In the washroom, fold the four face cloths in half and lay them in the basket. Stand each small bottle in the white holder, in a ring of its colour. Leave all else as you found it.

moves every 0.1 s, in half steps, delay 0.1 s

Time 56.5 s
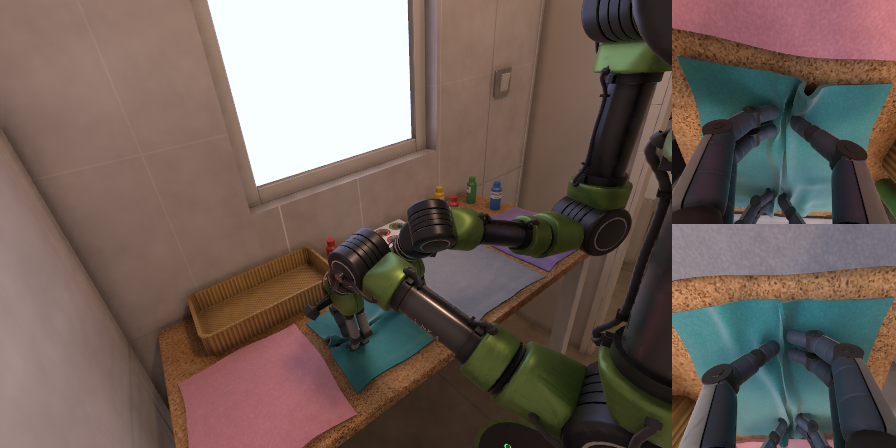C527 R522626389500600500553500415009t500486643i512512644m488512644e613590393 L490626369500600500447500585013t500516644i512486645m488485645e561590297

Rt500489503i500511503m500511503 Lt500507502i500491503m500493503
Rt500498501i500503501m500502501 Lt500499500i500498501m500498501
R501506498t500505499i500496500m500496500 L502506497t500493499i500503500m500502500
Rt500512496i500491498m500491498 Lt500488496i500507498m500506498
Rt500515494i500489497m500489497 L502506497t500487495i500508498m500507498
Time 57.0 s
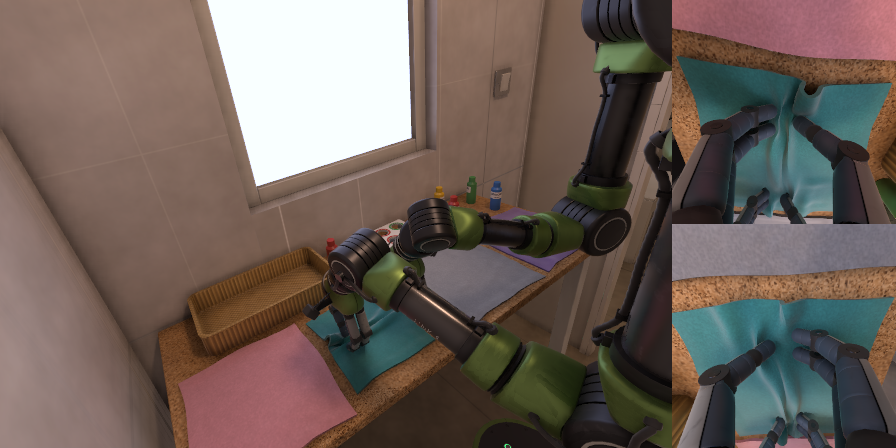C527 R522626389500600500553500415016t500483644i512516645m488516646e613590393 L490626369500600500447499585016t500517645i512484646m488484645e561590297

R502504501t500518492i500485495m500485495 Lt500486494i500511496m500510497
Rt500511495 Lt500491496i500509497
R500502503t500513493i500486494m500486494 Lt500485493i500514495m500514495
R502504501t500514493i500485494m500485494 Lt500483491i500517493m500516493
Rt500515493 L500506500t500482491i500517493m500517493
R502504501m500485494 Lt500483491i500517493
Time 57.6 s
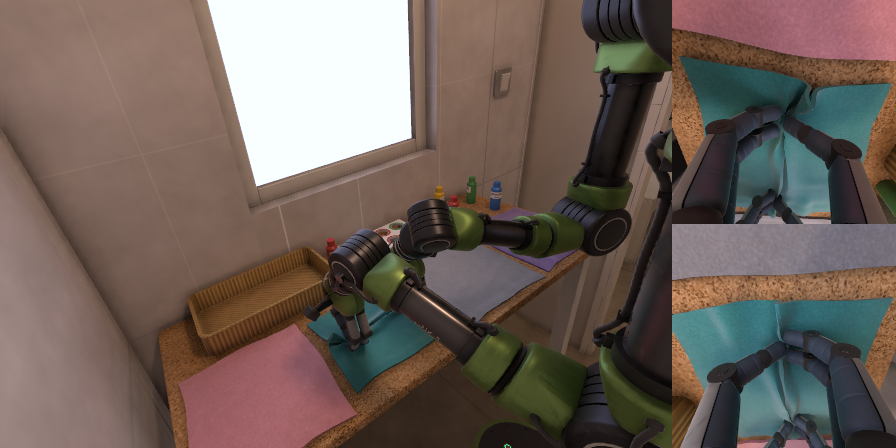C527 R522627388500600500553500415000t500495640i512508644m488508644e613590393 L490626369500600500447500585000t500507641i512490644m488489644e561590296

Rt500515491i500485493m500485493
R500506503t500516491m500484493 Lm500517493
Lt500483491i500517492
hold
hold
Li500518492
hold
hold
R500504503
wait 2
R500498503i500484493 L499498502
R500488503 L499490502
R500480503 L499482502m500517492
R499474502 L500474500t500483490m500517492
R502470501t500517491 L501470498
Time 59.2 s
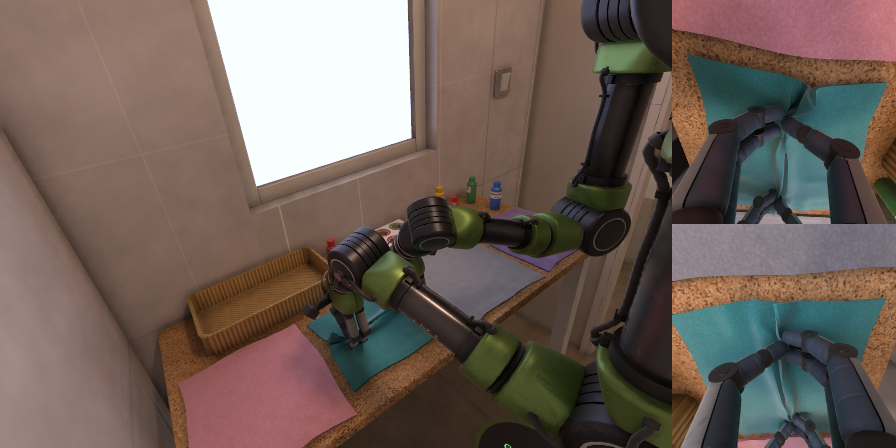C527 R522625389500600500553500415000t500495641i512507644m488507644e613590393 L490625369500600500447500585000t500506641i512491645m488490645e560590297

R503468500 L501466498
R503466500 L501466498
R500464500i500484492m500484492 L500464500
R499462502 L500464500
R499460502t500517490 L500462500
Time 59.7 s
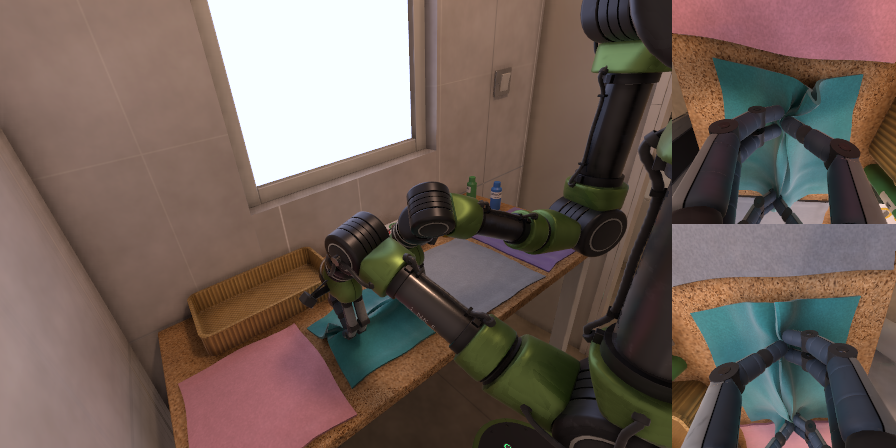C527 R522618389500600500553500415000t500495641i512507644m488507644e611590392 L490618369500600500447500585000t500506641i512491645m488491645e559590298

R500460500 L499460502
R500460500 L499458502
R500460500 L497458500
R499460502 L497460500
R499462502 L497462500
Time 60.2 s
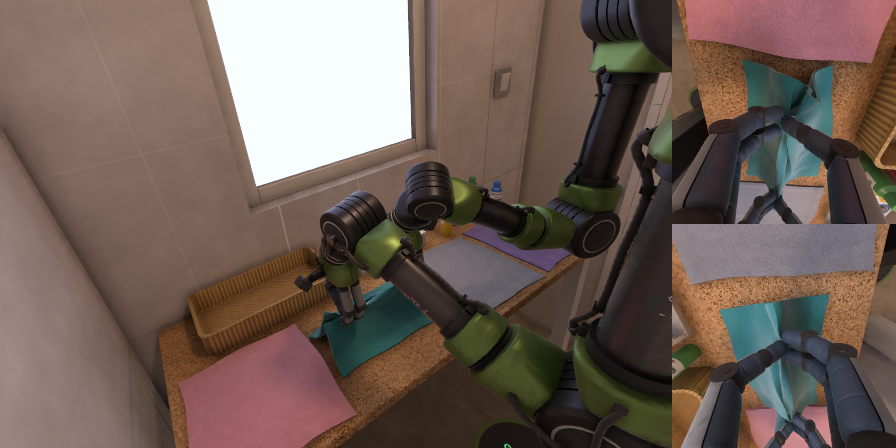C527 R521609389500600500553500415000t500495641i512507644m488507644e607590391 L490610369500600500447500585000t500506641i512491645m488491645e556590301

R497464500 L497462500
R494464501 L494464501
R492466501 L493466500
R489468502 L489468502
R486470502 L486470502
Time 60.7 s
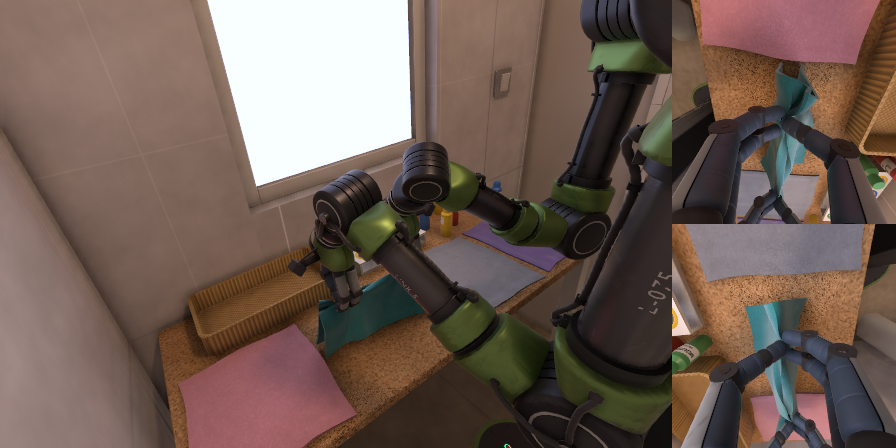C527 R520602390500600500553500415000t500495641i512507644m488507644e602589390 L488602370500600500447500585000t500506641i512491645m488491645e552590304

R484472501 L483472503
R483476503 L482474502
R483478503 L484478501
R486482502 L484480501
R492486501
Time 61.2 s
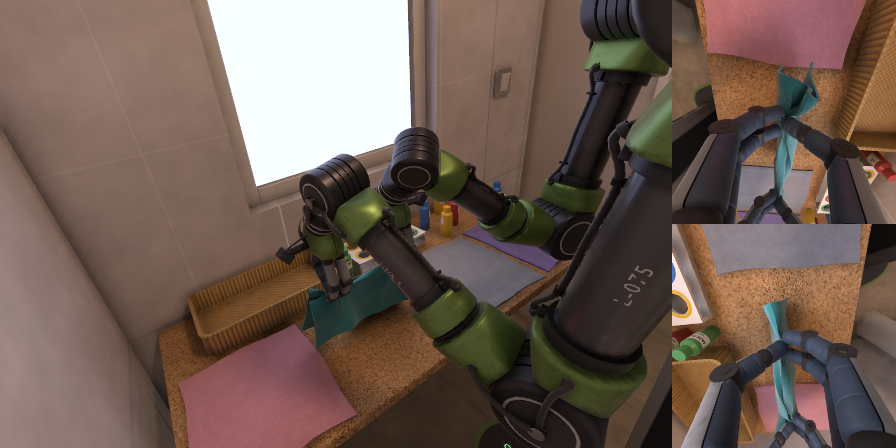C527 R516596390500600500553500415000t500495641i512507644m488507644e596588389 L484596370500600500447500585000t500506641i512491645m488491645e547589309

hold
hold
hold
hold
hold
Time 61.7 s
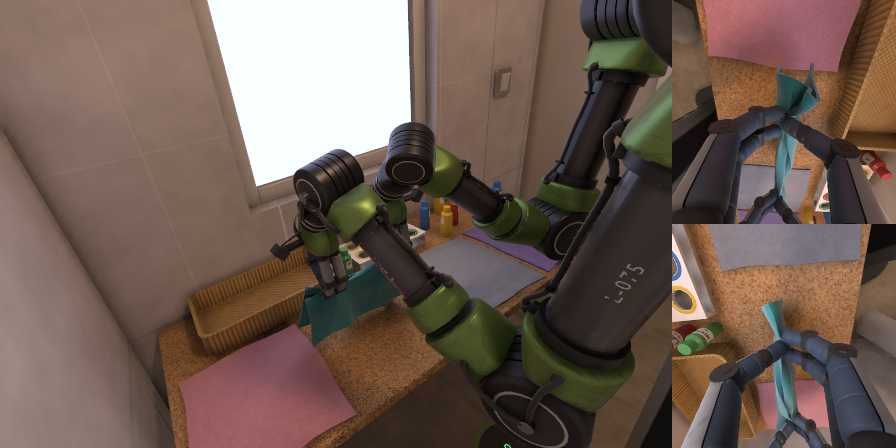C527 R515594390500600500553500415000t500495641i512507644m488507644e594588389 L483594370500600500447500585000t500506641i512491645m488491645e546589310

hold
hold
hold
hold
hold
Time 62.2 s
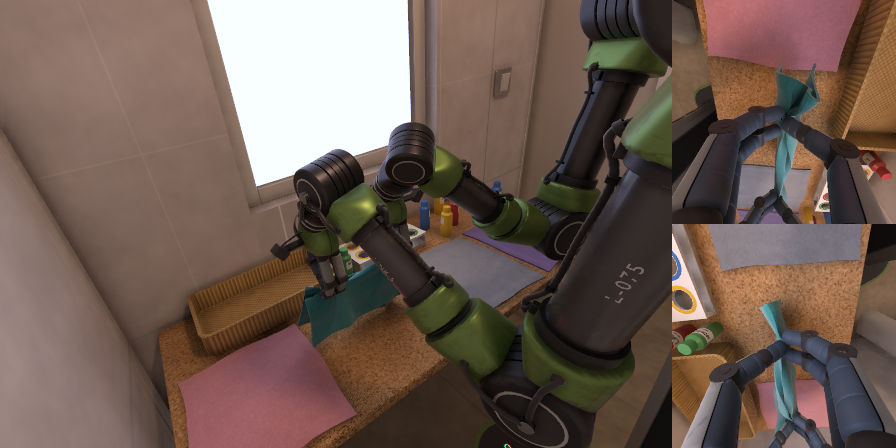C527 R515594390500600500553500415000t500495641i512507644m488507644e594588389 L483594370500600500447500585000t500506641i512492645m488491645e546589310

hold
hold
hold
hold
hold
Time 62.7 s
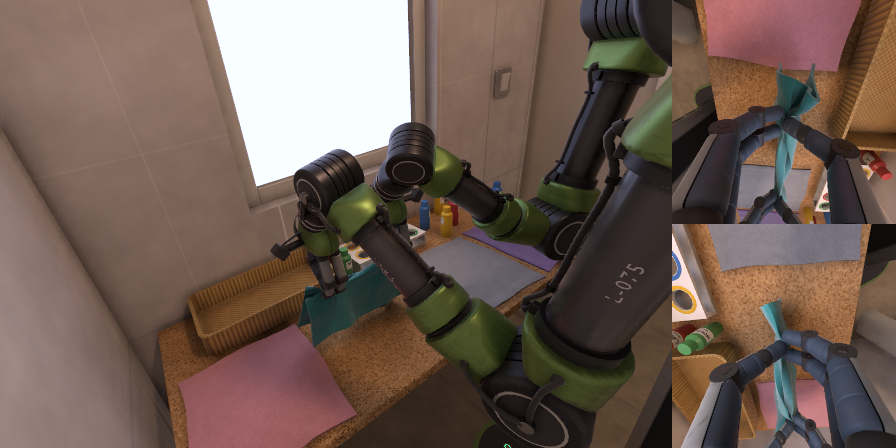C527 R515594390500600500553500415000t500495641i512507644m488507644e594588389 L483595370500600500447500585000t500506641i512492645m488491645e546589310

hold
hold
R493498495 L492496494
R485496490 L485496490
R479496485 L476496486
